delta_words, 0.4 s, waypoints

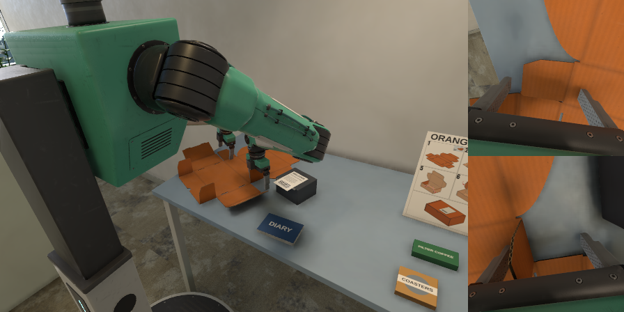R 50 696 1004, 2 100 -3, 50 -4 -87, 103. L -99 675 1266, -12 97 19, 48 22 -85, 104. Base. Camera 712, -4 49 87, 100 8 0

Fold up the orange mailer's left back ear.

R down 8 near 2 tipnear 1 cw 1 tipright 1 open 1 L left 3 down 21 away 1 tipnear 15 tipright 9 B500500500
